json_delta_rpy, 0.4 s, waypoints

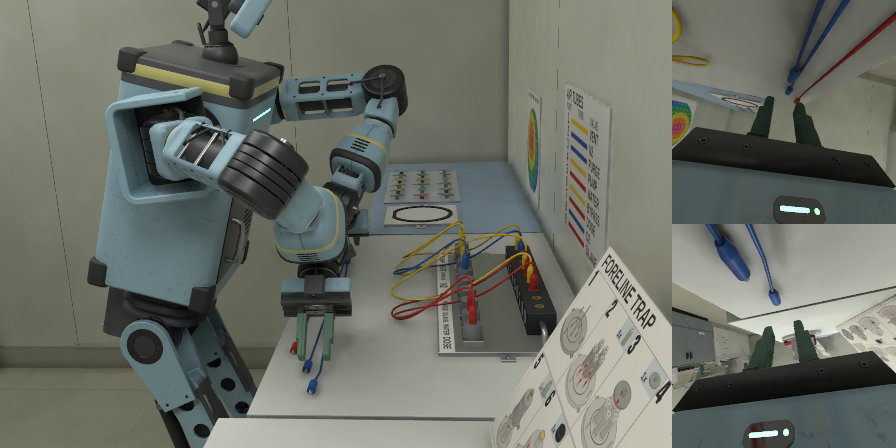R 277 -421 62, 2 -78 -63, 100 3 0, 28. L 271 190 60, 1 78 -62, -100 1 0, 28. Base. Camera 461 -1526 570, -12 96 -26, 99 11 -5

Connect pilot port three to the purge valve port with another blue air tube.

{"right": {"position": {"x": -1.6, "y": -2.4, "z": -13.7}, "rotation": {"roll": -0.4, "pitch": 0.2, "yaw": 0.0}}, "left": {"position": {"x": -2.8, "y": 0.8, "z": -13.8}, "rotation": {"roll": 0.0, "pitch": -0.2, "yaw": 0.2}}, "base": {"forward": -0.1, "left": 0.0, "turn_left": 0.0}}
